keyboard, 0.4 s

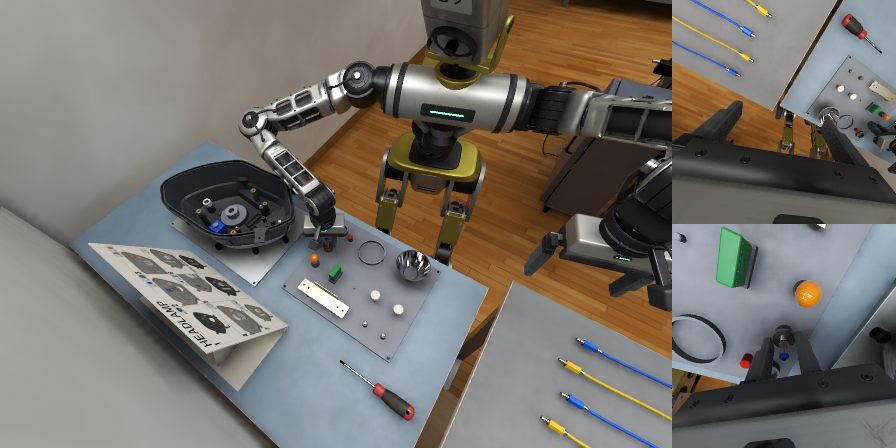R -78 804 485, 0 100 1, -100 0 1, 30. L 339 470 206, 0 100 0, -95 0 32, 110. Base. Camera 836, -5 82 57, 100 7 0

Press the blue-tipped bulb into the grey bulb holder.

R> x30
